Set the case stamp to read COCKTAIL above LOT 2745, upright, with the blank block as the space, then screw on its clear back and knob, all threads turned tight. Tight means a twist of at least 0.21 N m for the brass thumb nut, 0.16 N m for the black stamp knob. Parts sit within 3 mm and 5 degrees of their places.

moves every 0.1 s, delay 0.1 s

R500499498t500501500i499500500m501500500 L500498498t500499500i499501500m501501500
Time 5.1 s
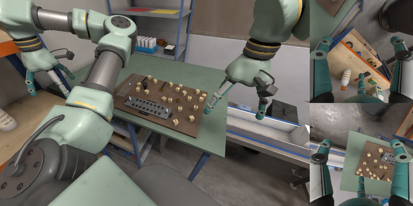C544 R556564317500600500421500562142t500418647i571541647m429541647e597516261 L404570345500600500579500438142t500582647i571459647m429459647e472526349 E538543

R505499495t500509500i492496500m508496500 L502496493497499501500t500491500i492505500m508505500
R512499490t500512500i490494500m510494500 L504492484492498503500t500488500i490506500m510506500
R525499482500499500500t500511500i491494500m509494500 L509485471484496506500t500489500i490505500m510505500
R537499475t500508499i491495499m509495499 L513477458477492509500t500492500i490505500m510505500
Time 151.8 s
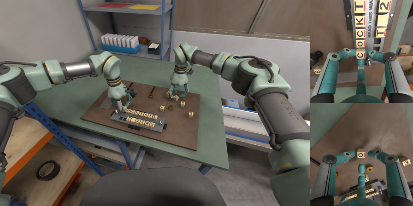C545 R529616381500600500512500401034t500475647i522513647m478513647e571551323 L457616355505600495521494402018t500519646i517489646m491494646e404547309 E497545

R500508498t500505500i495497500m505497500 L500505499
Rt500505500i495498500m505497500 L500506498
R500500498t500505500i495497500m505497500 L500504498
Rt500500499i500500499m505497500
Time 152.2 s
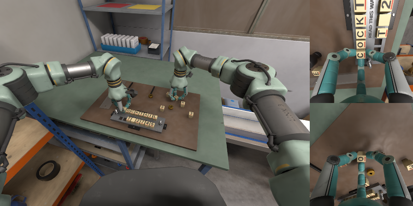C545 R529619381500600500512500401022t500481647i517511647m485509647e571552323 L457618355505600495521494402018t500519646i517489646m491493646e404548309 E497545

Rt500499499m505497499
Rm505497499
Rt500502499i498498499m502499499
Rt500505498i494496498m503499498
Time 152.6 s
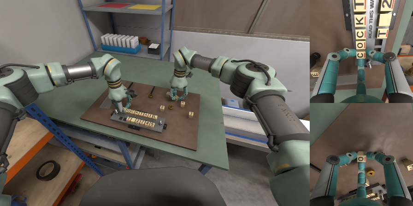C545 R529620381500600500512500401020t500479646i518511646m489506647e571552323 L457618355505600495521494402018t500519646i517489646m491493646e404548309 E497545

Rt500505499m502499499
Rm502499499
Ri496496498
Rt500503499
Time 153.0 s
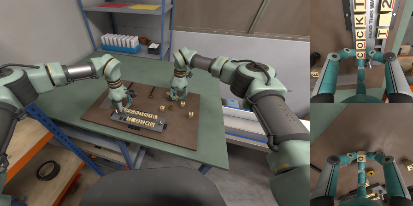C545 R529620381500600500512500401019t500481647i517511646m489506646e571552323 L457618355505600495521494402018t500519646i517489646m491493646e404548309 E497545

hold
hold
L500501499
R500497498 L500503499t500498500i497502499
R500489498 Lt500499500i499501500m500501500
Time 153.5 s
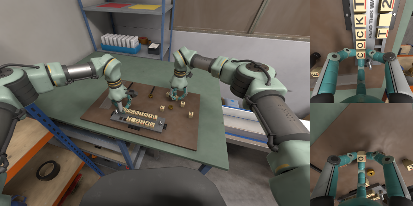C545 R529620381500600500512500401019t500481647i517511646m489506646e571552323 L457619355505600495521494402018t500519646i517489646m491493646e404549309 E497545

R499479498501501500500 L501500499t500501500i501500500m499500500
R491472493501504500500 L501497499t500502500i502499500m498499500
R479471487500508500500 L500495498t500503500i503498500m497498500
R463480478500514500500 L500488498t500504500i504498500m496497500
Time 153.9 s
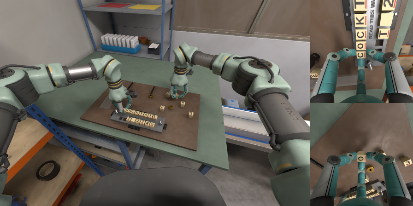C545 R526612379500600500508500400019t500481647i517511646m489506646e571547323 L457619356505600495521494402022t500521646i519487646m489493646e404549309 E497545

R448489471500519500500 L498478498t500505500i503499500m490495501
R437497464500523500500 L488464499500499500500t500502500i501500500m491495501e496483497
R431498461500525500500 L474452499500496501500t500503500i502500500m491496501
R428499459500527500500 L454444499501493502500
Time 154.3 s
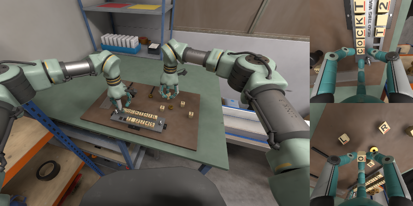C545 R510609370500600501487501401019t500481647i517511646m489506646e562547324 L455611355505600495522494403033t500525646i522487646m480488646e401543308 E497545

R427499459500528500500t500504498i497495498m501499499 L438442498502491502500
R427499459500528500500e444512501 L424451497502488503500
R428499459500527500500 L418463497502487503500
R431499461500526500500 L418478498502487503500
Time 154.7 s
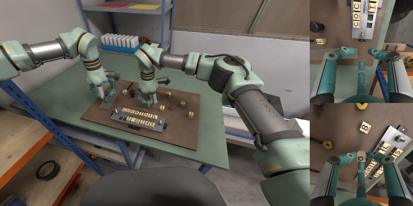C545 R482610355501600501452501412019t500481646i517510646m489506646e545550325 L430592356503600498535497406038t500527646i523486646m477487647e389532298 E497545

R437499464500524500500 L424489499502488503500
R449499470500520501500 L438496499501490502500
R463499478500515501500 L455498499501493502500
R480505487500509501500 L474498499501496502500
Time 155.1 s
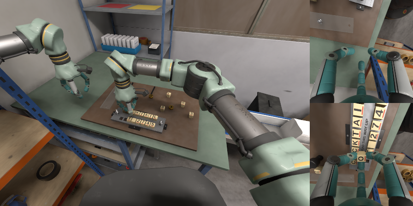C545 R463610345501600500432501427019t500481646i517510646m489506646e530552323 L407590356501600500547499412038t500527646i523486646m476487647e381531290 E497545

R493511494
R500514497
R502513499
R501508499
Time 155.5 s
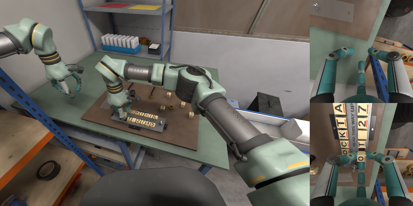C545 R460614343501600500429500430019t500481646i517510646m489506646e527555322 L403590356500600500548500412038t500527646i523486646m476487647e380531289 E497545

R501503499 L501499498
hold
hold
hold
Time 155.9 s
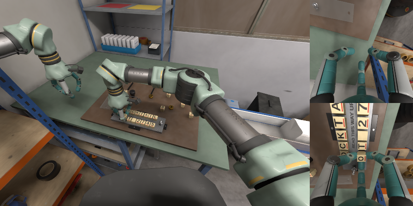C545 R460616343501600500429501429019t500481646i517510646m489506646e527556322 L403590356500600500548500412038t500527646i523486646m476487647e380531288 E497545

hold
hold
L502498499
R503498499 L503498499
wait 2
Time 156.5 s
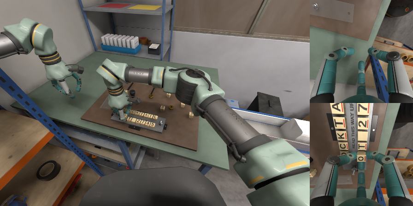C545 R460616343501600500429501429019t500481646i517510646m489506646e528556322 L404590356500600500548500412038t500527646i523486646m476487647e380531289 E497545

hold
R501499498
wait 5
R501498498500501499500
R500499498500502498500
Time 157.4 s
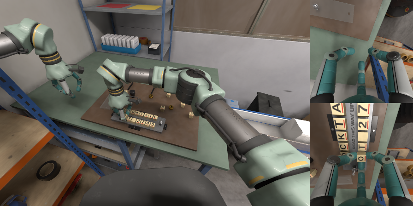C545 R460616343501600500429501430019t500481646i517510646m489506646e528556322 L404590356500600500548500412038t500527646i523486646m476487647e380531289 E497545

hold
R501501499
R502502499
R502503499
